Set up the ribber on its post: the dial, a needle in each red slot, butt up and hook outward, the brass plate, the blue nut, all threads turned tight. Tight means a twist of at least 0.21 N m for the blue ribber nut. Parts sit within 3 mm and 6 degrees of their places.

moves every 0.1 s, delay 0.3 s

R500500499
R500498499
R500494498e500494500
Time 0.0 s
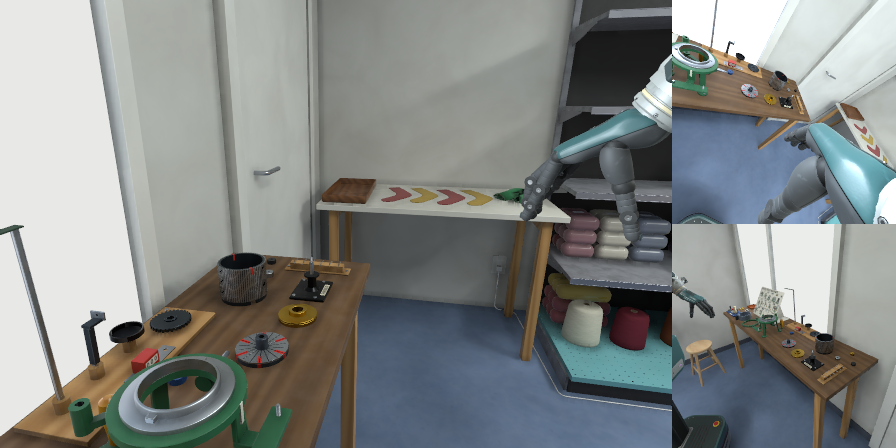C517 R574532369500600500434500576096t515488623i521606624m504606625r487607622l472604602e648497409

R500488498e500487500
R500482498e500481500
R500478499e500479500
R500473499e500478499
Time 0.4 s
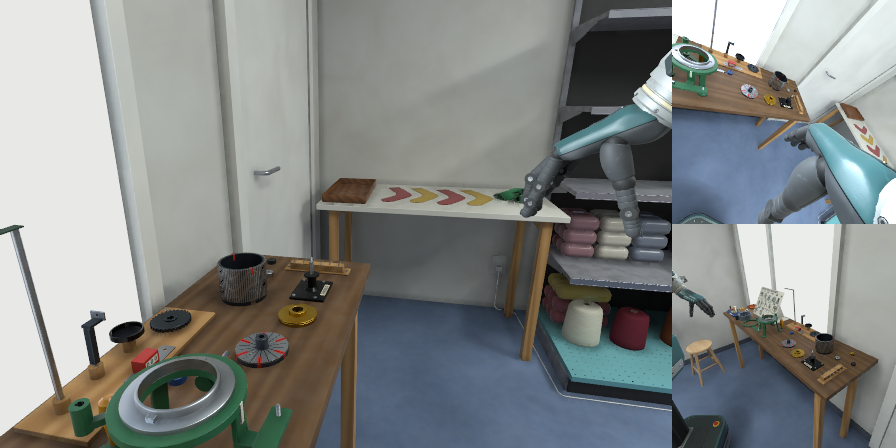C517 R574530369500600500434500576096t515488623i521606624m504606625r487607622l472604602e648496409

R500474498e500478499
R500477498e500478499
R500479498e500479500
R500480499e500480501
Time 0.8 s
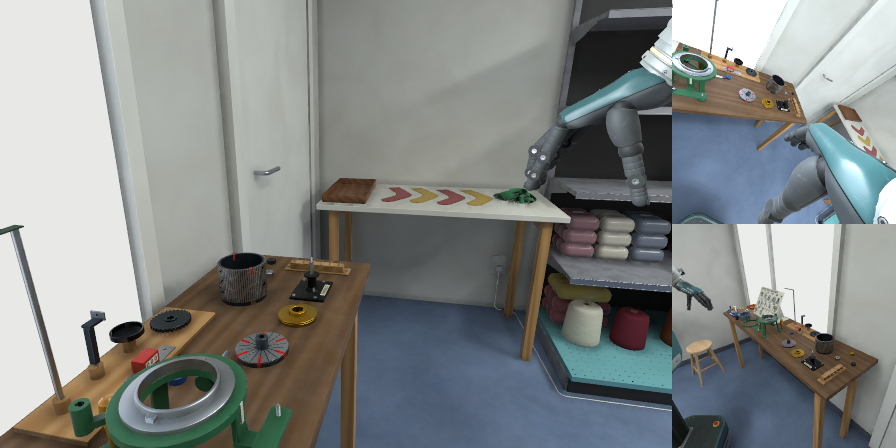C517 R574520369500600500434500575096t515488623i521606624m504606625r487607622l472604602e648488409

R501479499e500480501
R501480499e500479501
R500479498e500478500
R500479498e499478500
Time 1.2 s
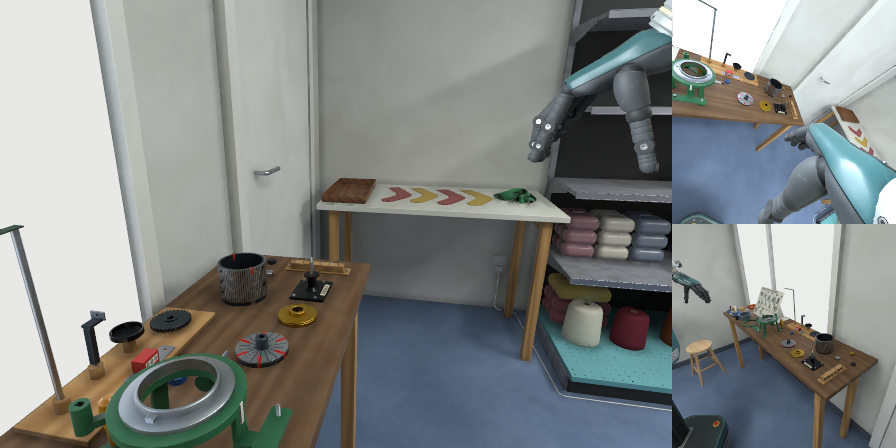C517 R574511369500600500434500575096t515488623i521606624m504606625r487607622l472604602e648479409

R500477498e500478500
R500478499e500478500
R500478499e500478500
R500479499e500479501
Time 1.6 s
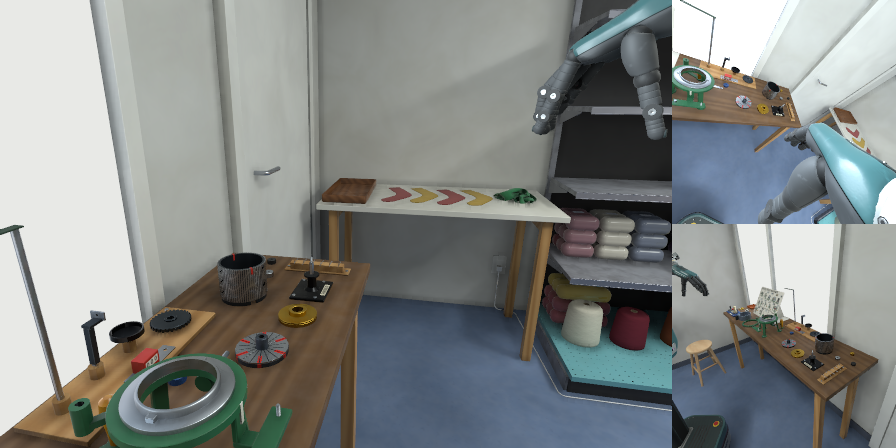C517 R575502369500600500434500576096t515488623i521606624m504606625r487607622l472604602e648470409

R500480498e500479500
R500480498e500479500
R500481498e500479501
R500486498e499481502
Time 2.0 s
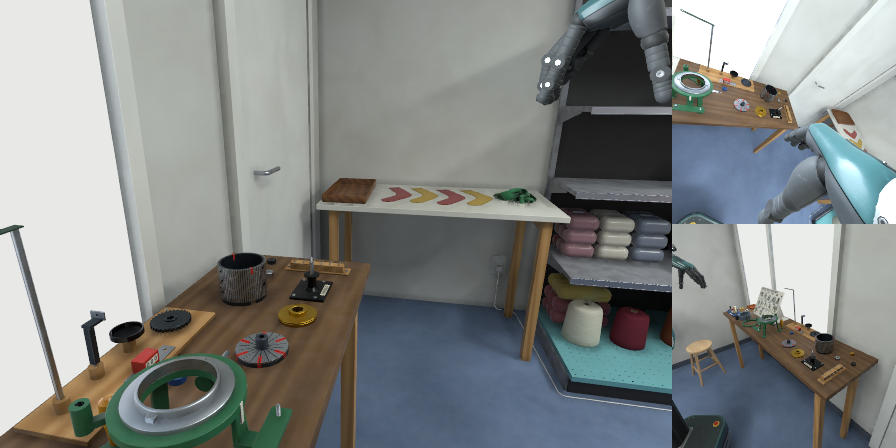C517 R574493369500600500434500576096t515488623i521606624m504606625r487607622l472604602e648461409

R500493499e500488502
hold
hold
hold
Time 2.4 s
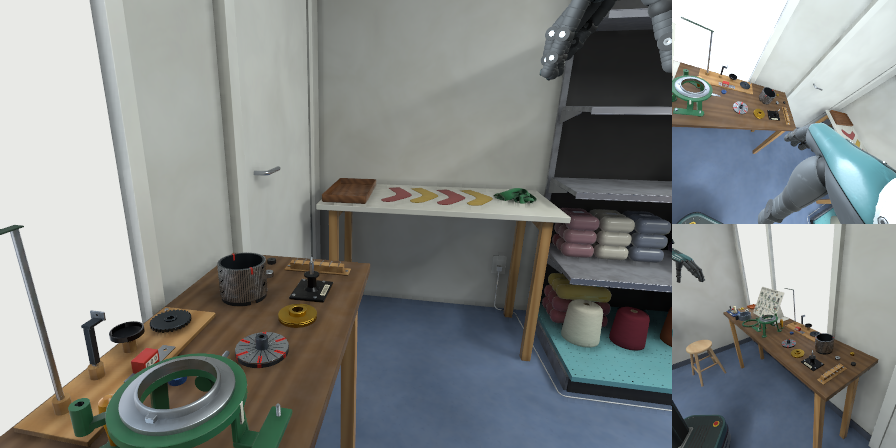C517 R574486369500600500434500576096t515488623i521606624m504606625r487607622l472604602e648452409

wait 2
B502500502
R500499498 B507499509
B516497519
B525496529
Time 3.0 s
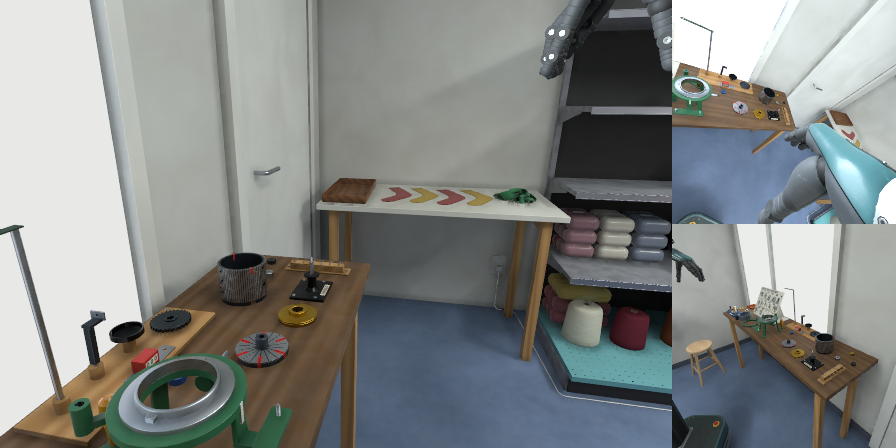C517 R574486369500600500434500576096t515488623i521606624m504606625r487607622l472604602e648451409

B534495538
B540494547
B546494554
B551494560
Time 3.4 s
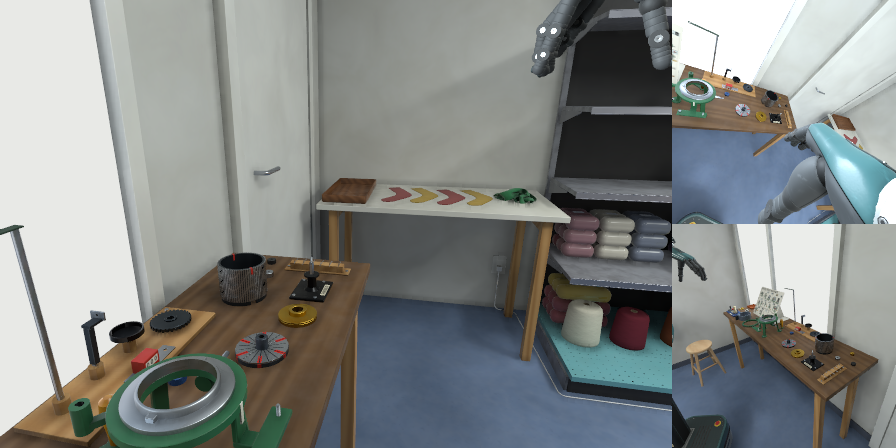C517 R571486370499600500431500572096t515488623i521606624m504606625r487607622l472604602e642451414

B555494564
B558493568
B559493569
B559493570
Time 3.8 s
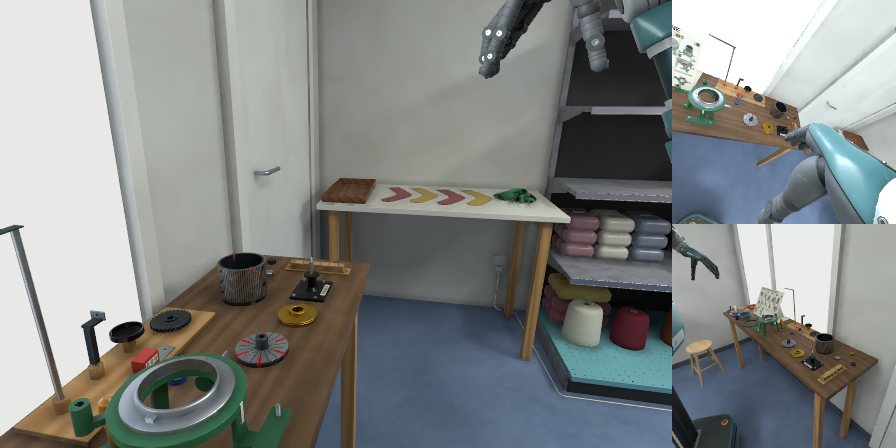C517 R556486374500600500421500561096t515488623i521606624m504606625r487607622l472604602e620451428

R501500498 B558494568
B555494565
B551494560
B546494555
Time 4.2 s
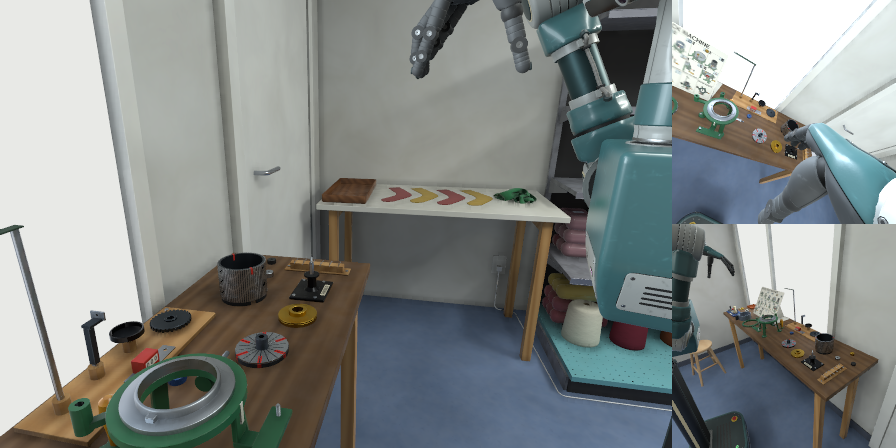C517 R536486375500600500410500544096t515488623i521606624m504606625r487607622l472604602e588451440

B540495548
B533495540
B526496530
B518497521
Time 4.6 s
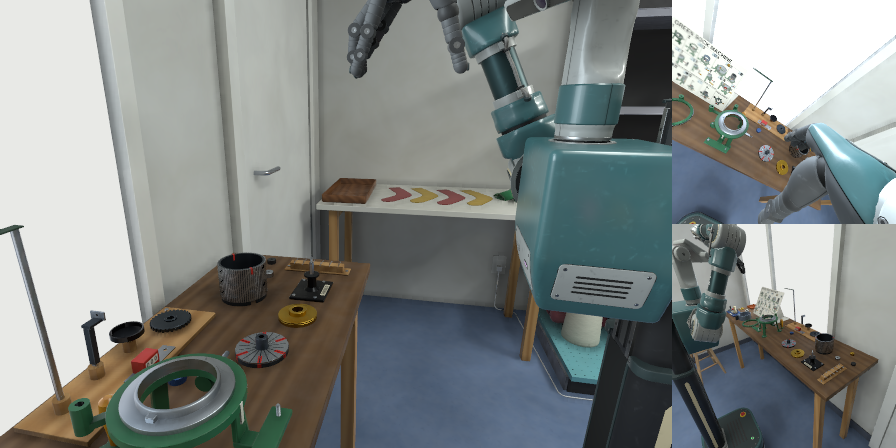C517 R518486372500600500404500527096t515488623i521606624m504606625r487607622l472604602e558451446

B509498510
hold
hold
hold
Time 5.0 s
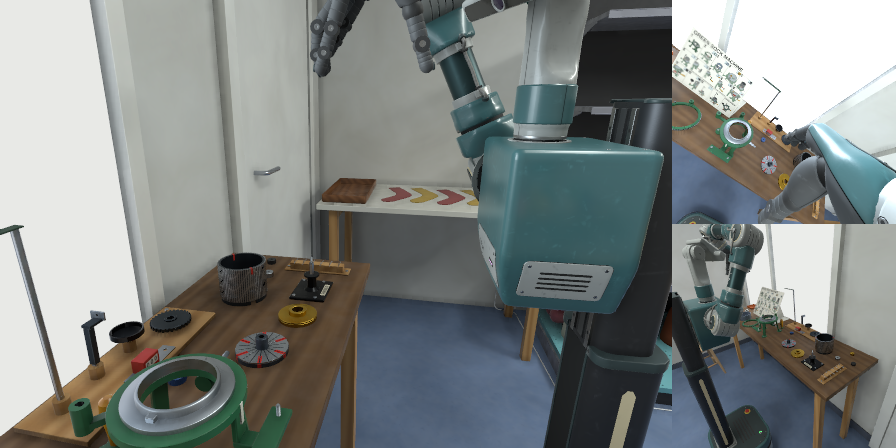C517 R509486369500600500402500518096t515488623i521606624m504606625r487607622l472604602e542451446

hold
hold
hold
hold
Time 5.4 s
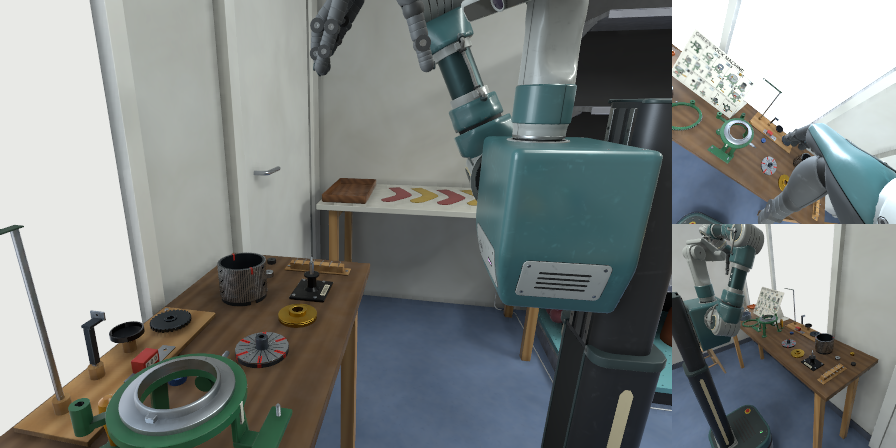C517 R510486369500600500402500518096t515488623i521606624m504606625r487607622l472604602e541451447

hold
R501500499
Rr500498500
Ri501500500m501500500r500475500l501490505
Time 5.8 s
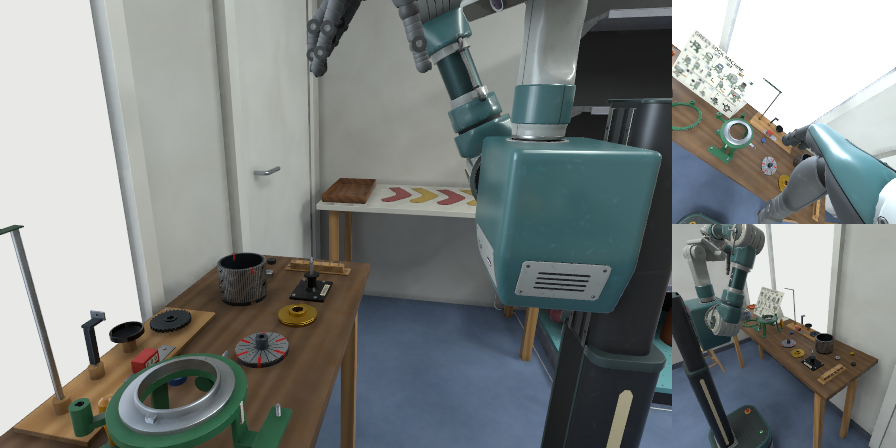C517 R509486369500600500402500518096t515488623i521606624m504606625r487607622l472604602e541451447

Ri502500500m502500500r501445484l504460505
Ri502500500r502441459l507438483
Rr502462446l506448457
Rr501487462l503476456
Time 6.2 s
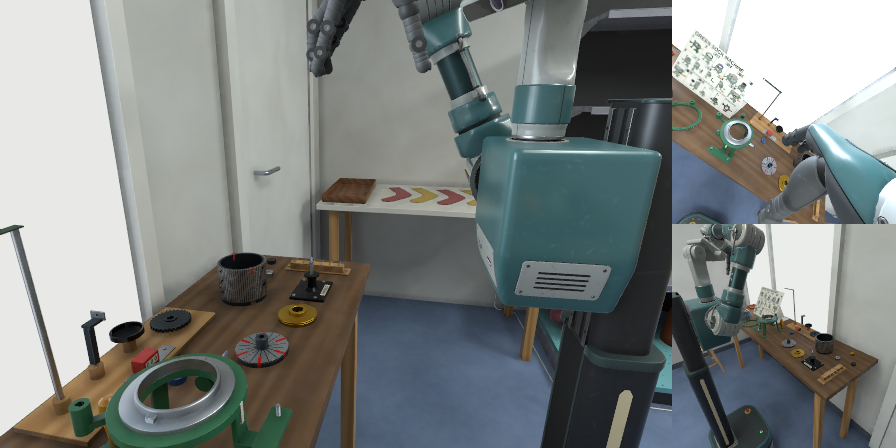C517 R508486369500600500402500518096t515488623i522605624m504606625r487591622l472598605e541451447

Rl500497473
Rr501500496l500500493
R501501499t500503501i501494501m500497500l501501496
R498506502t500509501i501488501m500491500
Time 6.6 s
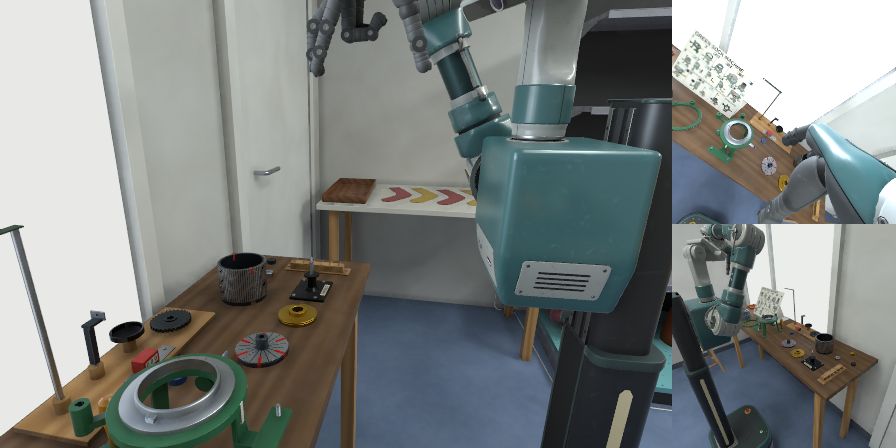C517 R508486369500600500402500518096t515488623i523606624m506606625r489540569l479538566e541451447

R492514508t500511501i500486501m500488500
R481528521500499500500t500511500i500488500m500488500
R470540533t500512500i500489500m500488500
R461548543500499500500t500512500i500489500m500488500e480525544
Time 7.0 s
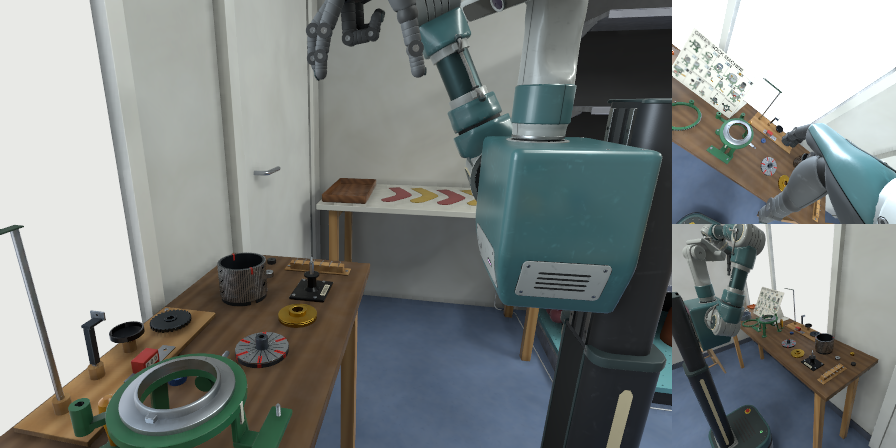C517 R508488370500600500402500518089t515494624i524596626m506600625r490540566l479539560e541451447

R458550546500498500500t500514500i500489500m501488500e482529546
R458551546t500512500i500490500m501488500e484533546
R458551546500498501500t500510500i500495500m500494500e487536543
R457550546501498501500t500503500i500497500m500495500e489538541
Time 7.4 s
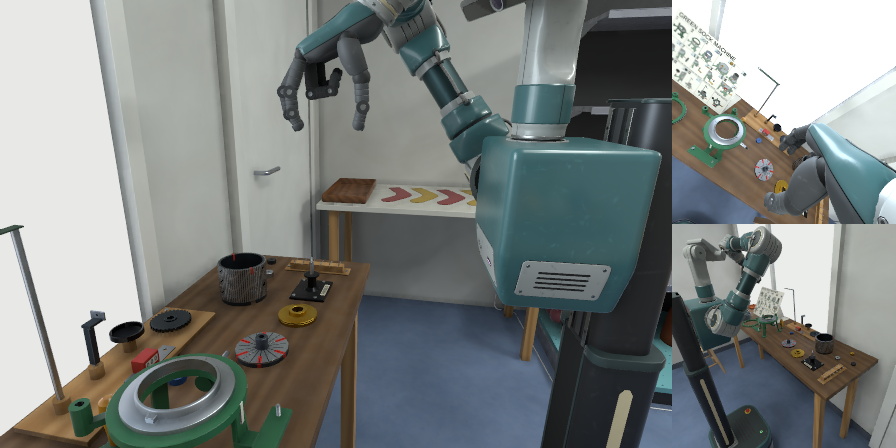C517 R494505385500600500401500516060t515508624i524582626m506585625r490540566l479539560e534459461

R458550545501498500500t500502500m500497500e492539537
R461550541t500502500i500497500e494537532
R466550535500499501500t501512498i499493499m500494498r500500497l500500498e495535526
R477550523t500503500i500498500m500498500r499500500l500499500
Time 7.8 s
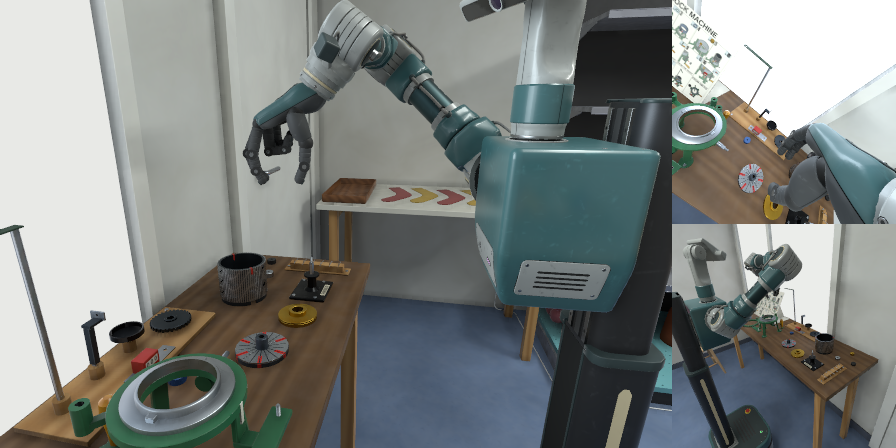C517 R476526405500600500401500513041t515519624i524574626m506576625r490540566l479539560e528473479

R488550512t500498500i500502500m500501500
R496550503r500500501l500500501
R499550500
R501550498e486523499
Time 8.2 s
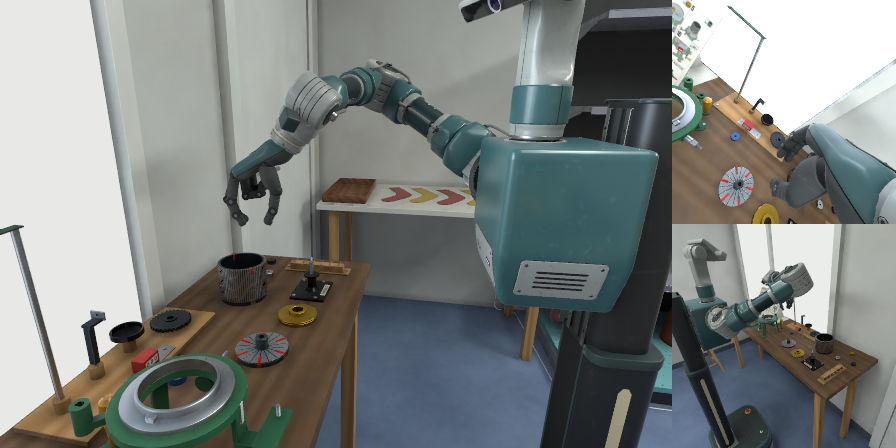C517 R464548419500600500401500511031t516525624i523570625m507571625r490540565l479539559e525488490

R501549499e487522498
R501549498e487523498
R501545499
R501532499
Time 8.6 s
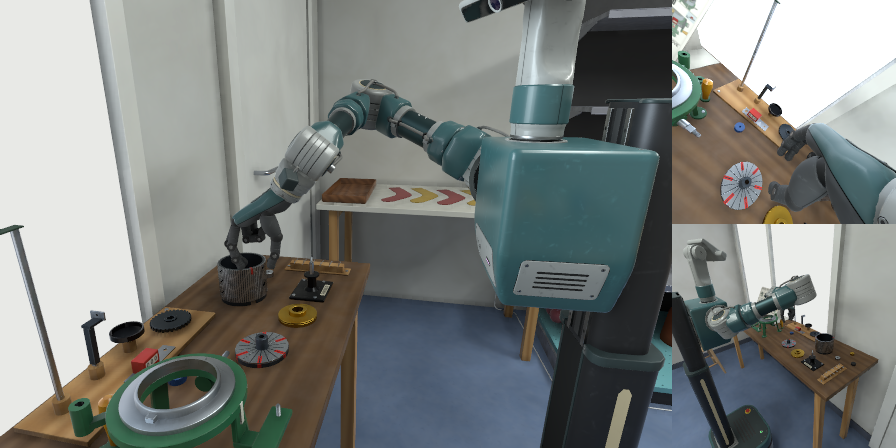C517 R463569419500600500401500511038t515520624i524573625m507574625r490540566l479539560e520498491

R501518499
hold
R501501499
hold
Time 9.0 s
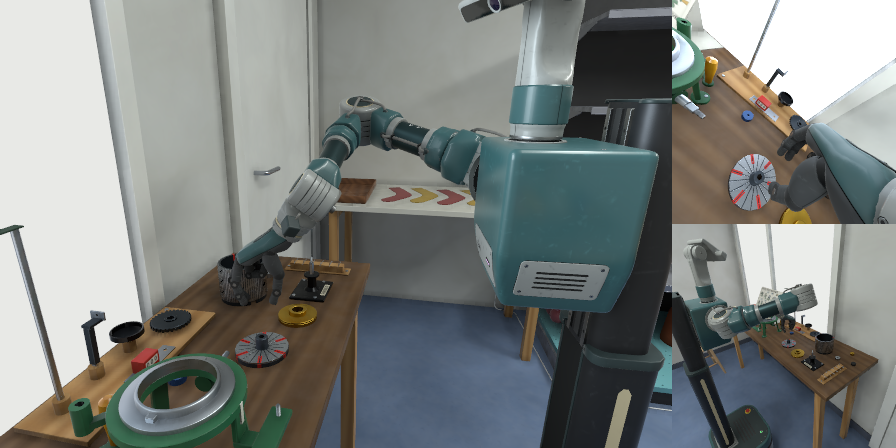C517 R463585419500600500401500511038t515520624i524573625m507574625r490540566l479539560e515507490

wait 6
R501499498
hold
hold
hold
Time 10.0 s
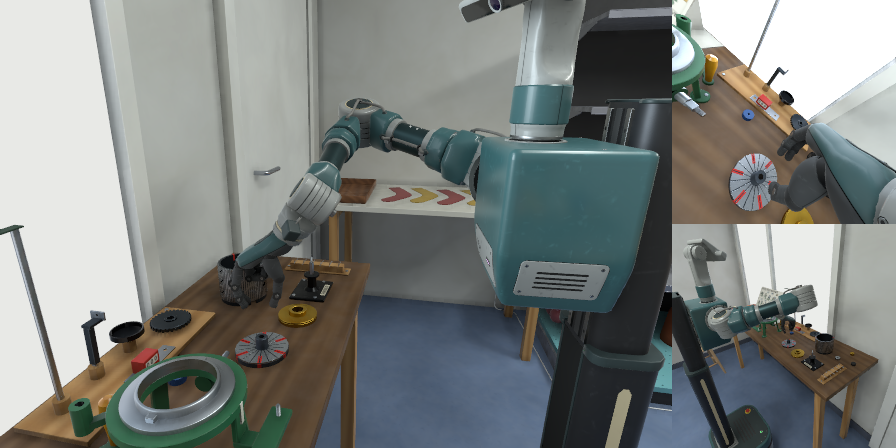C517 R463586419500600500401500511038t515520624i524573625m507574625r490540566l479539560e514508490

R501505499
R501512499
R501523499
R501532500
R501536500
